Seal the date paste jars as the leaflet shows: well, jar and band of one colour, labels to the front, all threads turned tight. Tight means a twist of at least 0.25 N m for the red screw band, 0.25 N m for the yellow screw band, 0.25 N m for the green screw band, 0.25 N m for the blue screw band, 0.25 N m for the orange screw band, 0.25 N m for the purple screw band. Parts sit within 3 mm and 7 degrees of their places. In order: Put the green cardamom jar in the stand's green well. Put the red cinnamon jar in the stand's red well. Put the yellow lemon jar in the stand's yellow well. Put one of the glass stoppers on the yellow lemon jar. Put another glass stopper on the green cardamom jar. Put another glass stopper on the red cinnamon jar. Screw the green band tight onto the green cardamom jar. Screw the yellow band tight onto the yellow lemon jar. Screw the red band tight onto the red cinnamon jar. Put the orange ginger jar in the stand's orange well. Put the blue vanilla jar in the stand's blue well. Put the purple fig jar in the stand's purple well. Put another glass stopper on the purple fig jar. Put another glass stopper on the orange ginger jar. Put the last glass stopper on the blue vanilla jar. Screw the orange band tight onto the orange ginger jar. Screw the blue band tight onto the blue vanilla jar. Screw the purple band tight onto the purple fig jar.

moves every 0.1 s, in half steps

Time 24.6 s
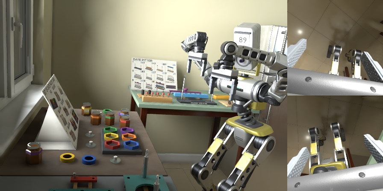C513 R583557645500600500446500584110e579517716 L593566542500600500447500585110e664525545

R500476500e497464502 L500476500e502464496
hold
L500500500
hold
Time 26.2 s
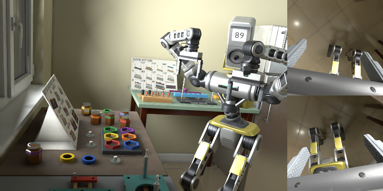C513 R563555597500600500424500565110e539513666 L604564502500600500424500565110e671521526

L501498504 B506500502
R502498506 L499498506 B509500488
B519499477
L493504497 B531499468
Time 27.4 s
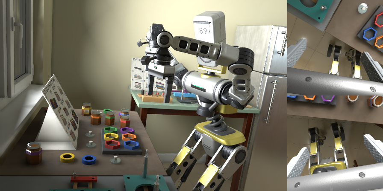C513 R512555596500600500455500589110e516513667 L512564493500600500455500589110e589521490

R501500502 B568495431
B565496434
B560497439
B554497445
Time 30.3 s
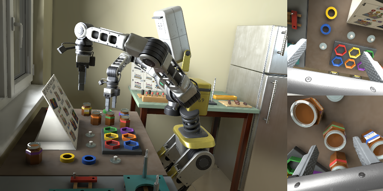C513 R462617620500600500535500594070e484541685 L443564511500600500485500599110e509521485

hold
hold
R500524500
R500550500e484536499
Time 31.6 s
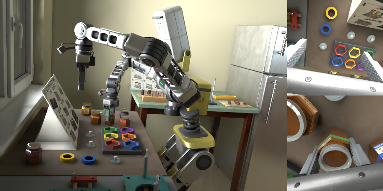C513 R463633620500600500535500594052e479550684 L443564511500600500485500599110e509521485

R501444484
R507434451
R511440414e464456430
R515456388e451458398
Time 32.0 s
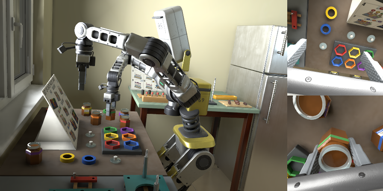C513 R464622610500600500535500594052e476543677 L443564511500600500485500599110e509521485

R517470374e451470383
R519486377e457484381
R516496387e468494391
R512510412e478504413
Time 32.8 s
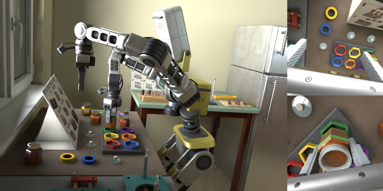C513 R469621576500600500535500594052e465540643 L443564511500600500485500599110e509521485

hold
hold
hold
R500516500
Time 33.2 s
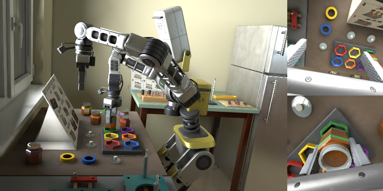C513 R468621576500600500535500594052e465540644 L443564511500600500485500599110e509521485

R500532500
R500532500
R500524500
R500514500
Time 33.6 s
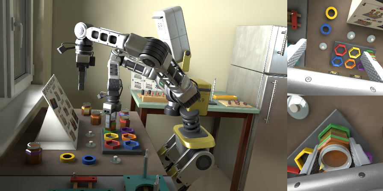C513 R468627576500600500535500594052e464544642 L443564511500600500485500599110e509521485

R500508500
hold
R500502500500500500513
hold
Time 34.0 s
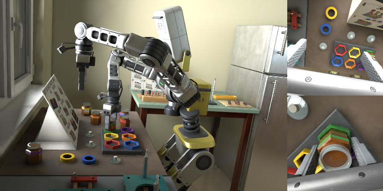C513 R468628576500600500535500594065e464544642 L443564511500600500485500599110e509521485

hold
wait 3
R500496500
R500470500
R499440503500502500500 L502502503500500500460
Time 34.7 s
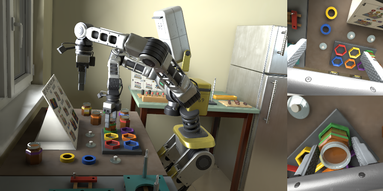C513 R468624576500600500535500594065e464543643 L443564511500600500485500599109e509521485

R493414515500506500500 L512512524500502500500
R482404530500510500505e525452546 L521526548500506500500
R462418558500514500500e528462568 L528538573500508500500
R447442585500516500500e530484589 L537546589500510500500
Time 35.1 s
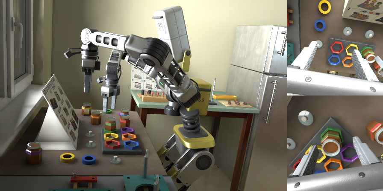C513 R463606585500600500543500590070e469535653 L448570522500600500489500599070e509521485

R435474603502518499500e529506594 L542554600500512500500
R431498608502518499500e529518587 L543556604500514500500
R431516608500520500500 L543556604502514499500
R433524610500520500500 L544556606502516499500
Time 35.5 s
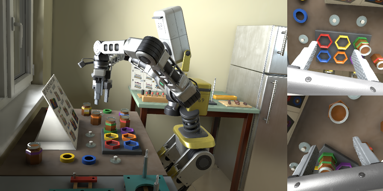C513 R449606608500600499555501584070e475538672 L457582544500600499499501600070e506520490

R433528610503520501500 L546558605502516499500e469496550
R433528607503520501500 L545558603500516500500e468494559
R433528607501518502500 L545556603500516500500e463498567
R433526607501518502500 L544556606503516501500e464504574
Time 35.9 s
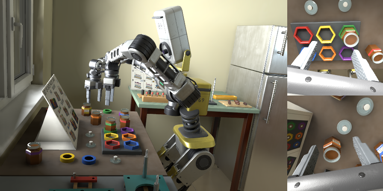C513 R435612631500600500566500575070e481545684 L467594566500600499511501599070e499519502

R436526600500516500500 L544556606503516501500e465508580
R443524590500514500500 L545558603502516499500e467514589
R453520576501510502500 L543558604500516500500
R464514557501508502500 L543556604500514500500
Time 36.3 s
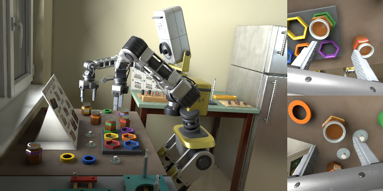C513 R424617649500600500573500569070e483549688 L477606588500600499523501597070e492522522

R478506532 L541552598503512501500
L538548590503510501500
L531540573500508500500e498522577
L524530556500506500500
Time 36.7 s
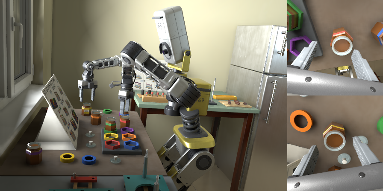C513 R422617652500600500573500568070e483550688 L484616606500600499529501596070e489527541

L512516531
hold
L500500500
hold
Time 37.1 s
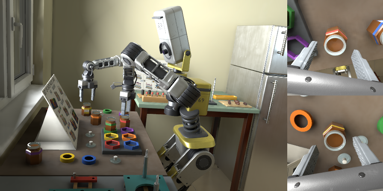C513 R422617652500600500573500568070e483550688 L485617608500600500530500595070e489529545

L500504500
L500526500
L500550500e486532507
L499562498e475552503
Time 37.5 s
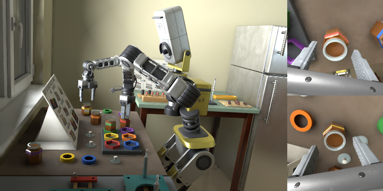C513 R422617652500600500573500568070e483550688 L485624608500600500530500595070e488532546

L499560498e471564496
L500548500e478552496
L500532500500500500470e488534501
L500516500e494516499
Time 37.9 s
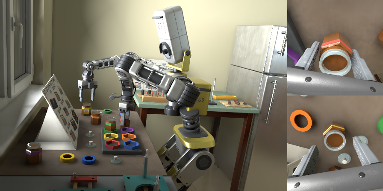C513 R422617652500600500573500568070e483550688 L485633608500600500530500595051e483543546

hold
hold
L500498500
L501474497
R500500500 L502444492
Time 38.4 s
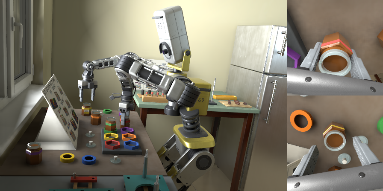C513 R422617652500600500573500568070e483550688 L485632608500600500530500595052e483542545

L507424468501502502500
L513422438
L517444408500502500500
L521470386499502498500e516462394
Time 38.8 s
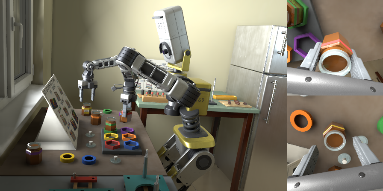C513 R422617652500600500573500568070e483550688 L487617596499600500531500595052e485532530

L518488375499502498500e522472385
L509494372499502498500e529484380
L497498373499502498500e537496377
L484500372499502498500e545504376
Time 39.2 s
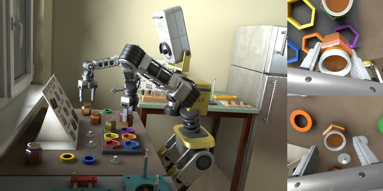C513 R422617652500600500573500568070e483550688 L489615570500600501533500594052e491529505

L469500375e552514381
L458500380498502501500e557520392
L454506388498504501500e557526410
L455510400e549528427
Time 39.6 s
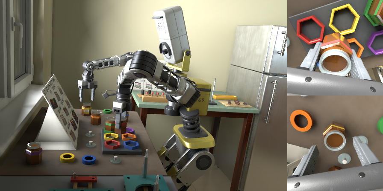C513 R422617652500600500573500568070e483550688 L481616545500600501535499594052e502533482

L463520421e533524453
L474528445
L487522470
hold
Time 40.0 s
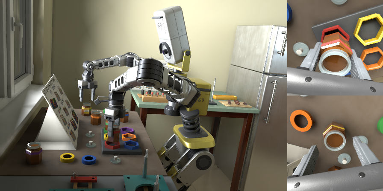C513 R422617652500600500573500568070e483550688 L476621533500600500535500594052e507537474

hold
hold
hold
R500526500 L498514501
R500552500 L499530503499500498500
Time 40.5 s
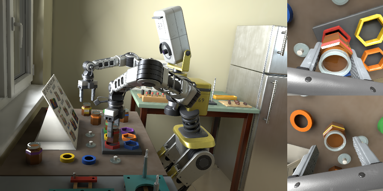C513 R422619652500600500573500568070e483551688 L475622533500600500535500594052e507538474

R500566500 L501532502
R500560500e490514492 L500524500
R500546500 L500514500
R500532500500500500470 L500508500
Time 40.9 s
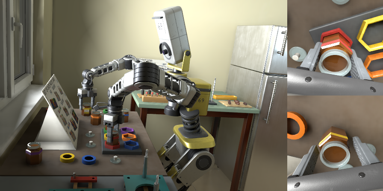C513 R422631652500600500573500568070e481554687 L476627533501600500535500594052e504541475

hold
R500504500 L500500500
R500502500
L500502500500500500513
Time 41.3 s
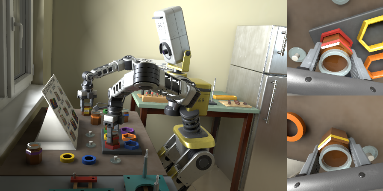C513 R422633652500600500573500568052e481555687 L475628533500600500535500594052e504541475

hold
hold
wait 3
L500494500
L500468500
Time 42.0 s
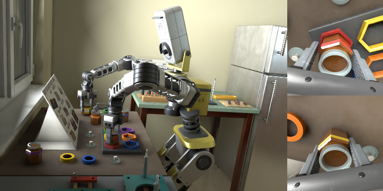C513 R422633652500600500573500568052e481555687 L476628533500600500535500594065e504541475

R499498498 L496438498500498500500
R500478490500496500500 L484412491500486500500e530462494
R500452476500490500500 L466400482500472500500e529460497
R501442441501482502500 L437414466500460500500e518472502
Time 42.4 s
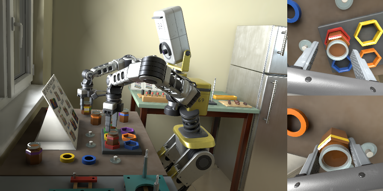C513 R422629650500600500571500570052e481553686 L472611531500600500525500597065e510534474

R502448408500472500500 L409440449500454500500e500488507
R502458387500464500500 L389470438500452500500e480500516
R503462378500460500500 L385492436500452500500e464510522
R504466376500458500500 L391510437500454500500e456520528
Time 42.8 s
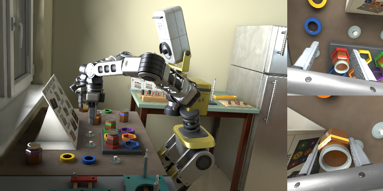C513 R422619628500600501552500585052e474548675 L450602520500600500491500600065e507533477

R503470374499456498500 L399518441498460501500e454526529
R504472373499454498500 L416516453498470501500e459524528
R506472375498452501500 L436512464498480501500e467520526
R513474374498452501500 L464510479498490501500
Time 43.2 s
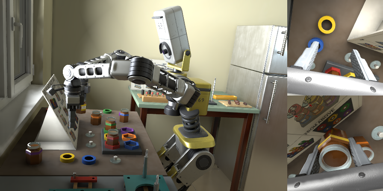C513 R423613601500600500521500598052e466546657 L433605509501600500468500595065e498538483

R524478376500452500500
R539484381500452500500
R556492388498452501500
R577504400498452501500
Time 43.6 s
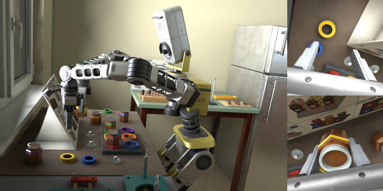C513 R431610575500600500485500599052e463546639 L431605509500600500467500594065e497539484

R592514415500454500500e502494447
R604522433500456500500
R611528450500458500500
R611530464499462498500
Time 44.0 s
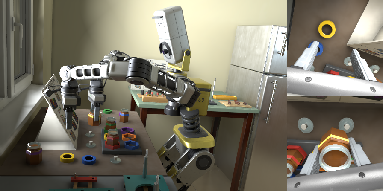C513 R452615560499600500454499589052e464545630 L431605509500600500467500594065e497539484

R603530473499468498500
R584524478500476500500
R565518484500482500500
R536508492
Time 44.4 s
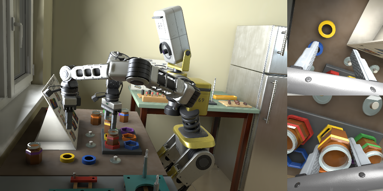C513 R471620555499600500437499578052e464546624 L431605509500600500467500594065e497539484

R512502496
Re502496499
hold
hold
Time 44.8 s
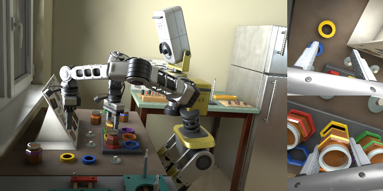C513 R472621554500600500437500577052e464546624 L431606509500600500467500594065e497539484

R498514501
R498530501
R500532500
R500524500
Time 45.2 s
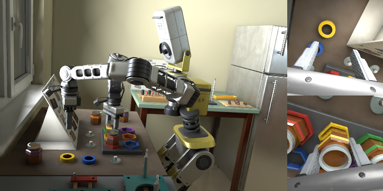C513 R472625555500600500437500577052e464549623 L431605509500600500467500594065e497539484

R500514500500498500500
R500508500
hold
R500502500500500500513
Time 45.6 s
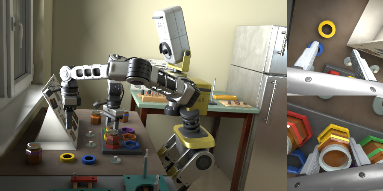C513 R472628555500600500436500577052e463550623 L431605509500600500467500594065e497539484

hold
hold
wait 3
R500496500
R500470500
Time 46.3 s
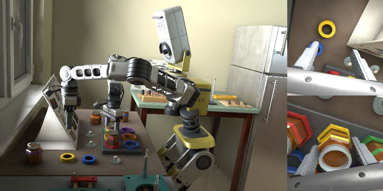C513 R472628555500600500436500577065e463550623 L431605509500600500467500594065e497539484

R499442503500502500500
R496416515500512500500e510448525
R490404531498522501468 L502500503500500500468
R480414562498528504500 L511510516
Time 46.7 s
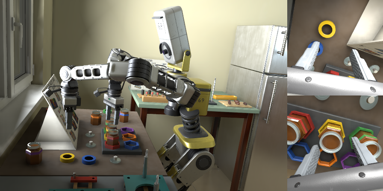C513 R471612558499600499443500582056e465540628 L431606509500600500467500594047e497539484

R473440594498530504500 L521524534500502500500
R468472615498534504500 L531538552500506500500
R465496622499536503500e520492620 L539546563500508500500
R465514622501538504500 L545552571500508500500
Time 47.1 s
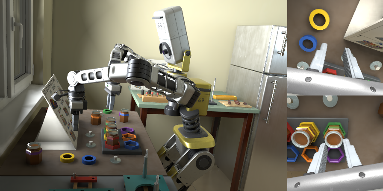C513 R465604580496600498464500593033e468536652 L437613519500600500470500596033e497539483

R465522622499538506500 L546554573500510500500
R458526622499540506500 L545552569500510500500e485502517
R451526619501542504500 L542546564500508500500e484498523
R444526612502542506500 L535538554503506501500
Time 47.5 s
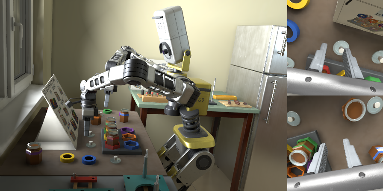C513 R456609606492600499493501600033e476540675 L447623533500600499477501597033e494540487

R437528609502542506500 L526530541
R429528605502542506500e536526555 L513516523500502500500
R421528601502542506500e527522539
R413526592502540506500e515516521 L500500500
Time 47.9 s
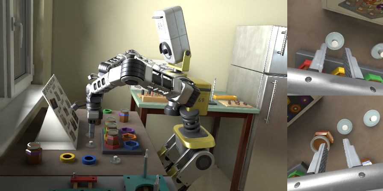C513 R441614628488599503524500597033e484546688 L450627539500600500479500598033e492540490

R408526588503540505500
R402524580503540505500
R397526576505538507500
R395526573505536507500
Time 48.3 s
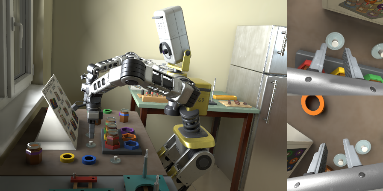C513 R421620646486599508551500586033e482550687 L450628539500600500479500598033e492541490

R395524570503534505500
R401522564503530505500
R409520558503526505500
R424518548501520504500
